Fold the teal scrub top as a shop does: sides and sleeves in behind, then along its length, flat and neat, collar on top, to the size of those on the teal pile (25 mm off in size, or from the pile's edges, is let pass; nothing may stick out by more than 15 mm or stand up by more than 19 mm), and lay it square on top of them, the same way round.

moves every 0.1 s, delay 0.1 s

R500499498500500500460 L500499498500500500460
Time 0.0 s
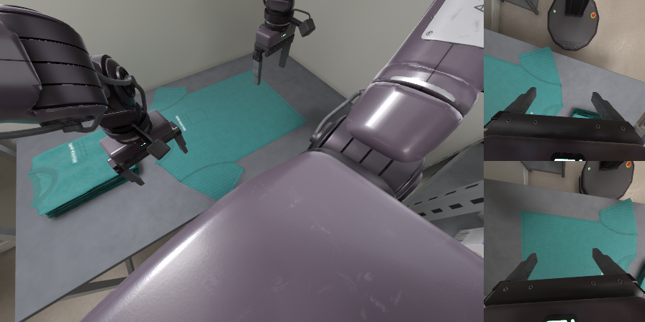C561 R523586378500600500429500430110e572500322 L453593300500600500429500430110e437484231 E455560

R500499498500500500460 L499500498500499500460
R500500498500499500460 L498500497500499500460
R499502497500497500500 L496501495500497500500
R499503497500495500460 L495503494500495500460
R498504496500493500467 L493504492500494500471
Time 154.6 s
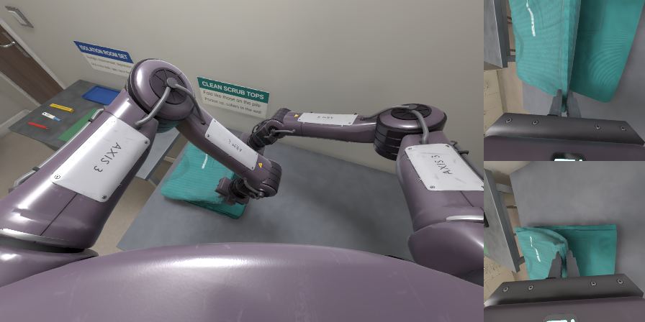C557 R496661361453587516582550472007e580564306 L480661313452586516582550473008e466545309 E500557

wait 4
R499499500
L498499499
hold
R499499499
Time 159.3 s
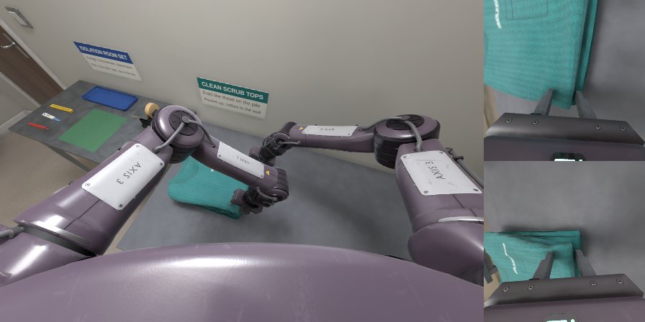C557 R512677356462592513587540471044e582568304 L495677308463592513587539471044e467565307 E500557

R505500497499500497500 L505501497499500498500
R507501496499500497500 L508502496499500497500
R510503495499500497500 L510503495499500497500
R512503495499500497500 L511503494499500497500
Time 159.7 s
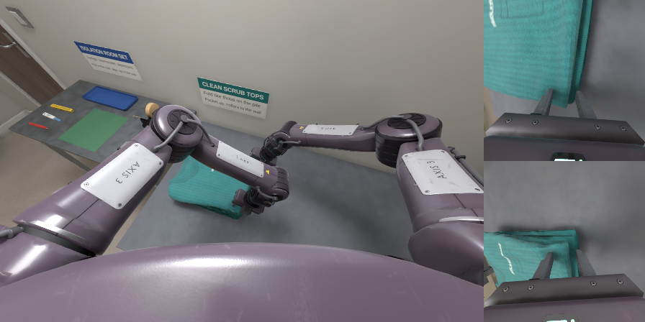C557 R514677355465593511588536470044e582568305 L498677307466593512589536470044e466565307 E500557

R513502494499500497500 L513502494499500497500
R513500494499500496500 L513500495499500496500
R513498495499500495500 L512499495499500495500
R511495495499500495500 L511495495499500495500
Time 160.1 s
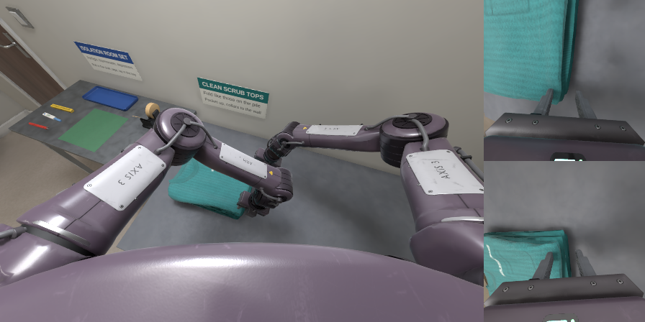C557 R520679353470595510590532470044e584567304 L503678305471595510590531470044e467566307 E500557

R510492495499500496500 L510492496499500496500
R508488496499500496500 L507488497499500496500
R505485497498500496500 L505486497498500496500
R502485498498500496500 L502486498499500496500
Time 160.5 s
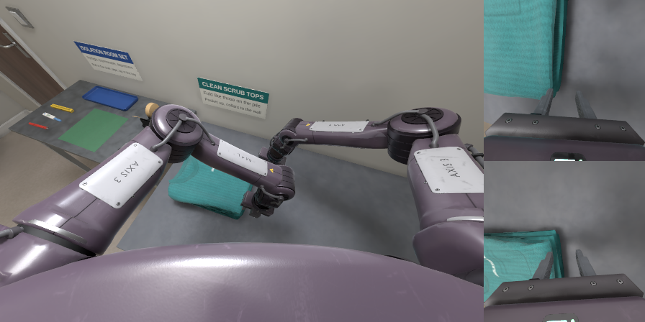C557 R525675352476597508592525469044e586563304 L508675304477597508592524469044e466564307 E500557

R499487498499500497500 L500487499499500497500
R499492499 L499492499
hold
hold
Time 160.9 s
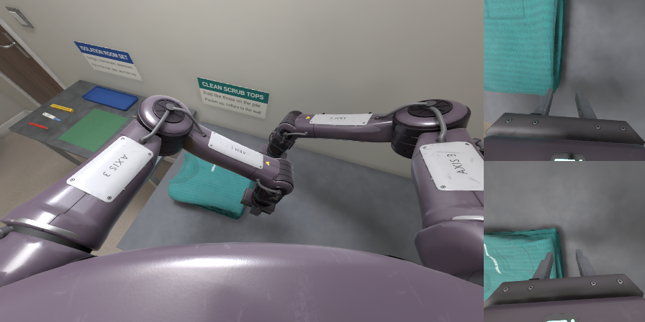C557 R525670351480598507593521469044e586560305 L509670304481598506593520469044e462561309 E500557

hold
hold
hold
R498500498
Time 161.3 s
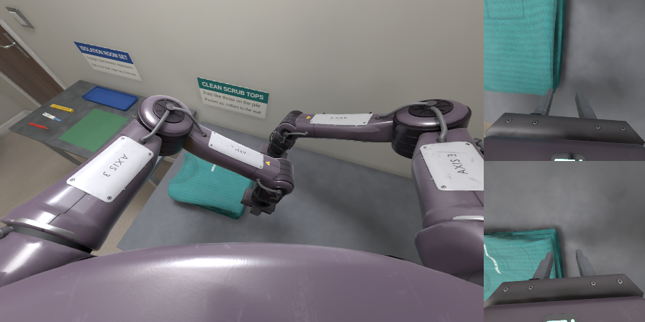C557 R526670351480598506593521469044e585560305 L509670304481598506593520469044e462561309 E500557

R498500498 L499500498
hold
L499500499
R499499499
hold
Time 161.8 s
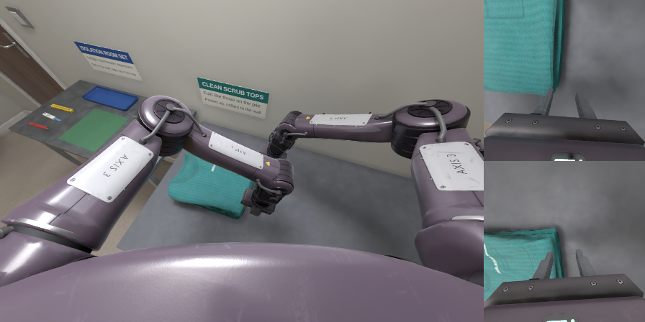C557 R525671351480598506593521469044e585560305 L509670303481598506593520469044e462561309 E500557

R497498500500500499522 L497498499500500499522
R495496501499500497500 L494496500500500497500
R490493503499500496500 L489494501499500496500
R484491506499500495500 L483493502498500495500
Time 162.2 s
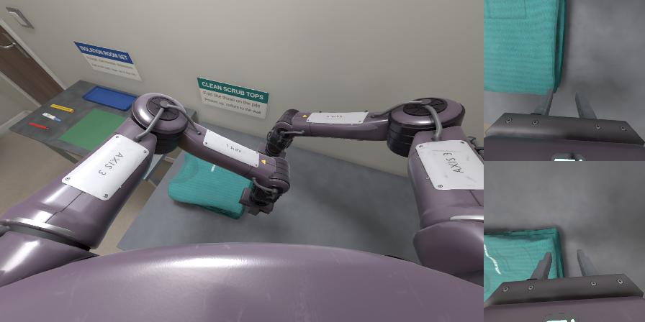C557 R524670352483598506593518468056e583560306 L507669304483598506593518469044e459561310 E500557

R480492509498500494500 L478494503498500494500
R476495511498500493500 L473496504498500494500
R474498512498500493500 L470499504498500494500
R474500512498500494500 L471500505498500494500
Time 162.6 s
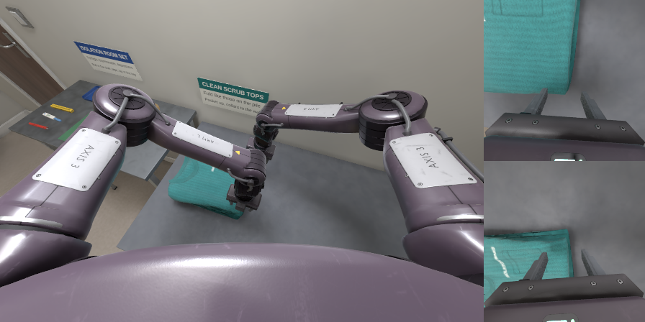C557 R515667357491600503594509468066e570559310 L498667306492600503594509468066e445557312 E500557

R477502510499500494500 L474502505499500495500e465494497
R481506507499500495500 L479506503499500496500e473498496
R487508505499500497500 L486508502499500497500e482500497
R493508503 L491509501e490502498
